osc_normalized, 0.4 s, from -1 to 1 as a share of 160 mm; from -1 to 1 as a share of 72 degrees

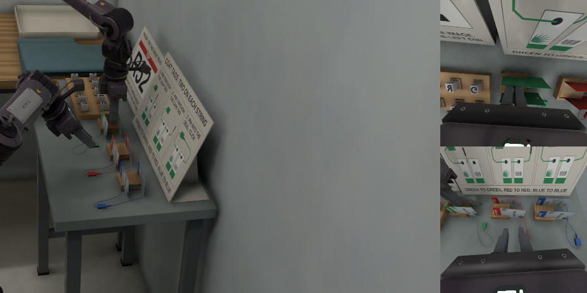R 476 -78 85, 65 10 -75, 15 -99 0, 21. L 579 125 42, 0 0 -100, 1 -100 0, 3. Base. Camera 200 -1716 1050, 32 81 -50, 95 -30 12

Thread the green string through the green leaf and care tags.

[-0.056, 0.182, -0.091, 0.008, -0.037, -0.008, 0.62, 0.002, 0.086, 0.004, 0.000, 0.000, 0.000, 0.91, 0.000, 0.000, 0.000]
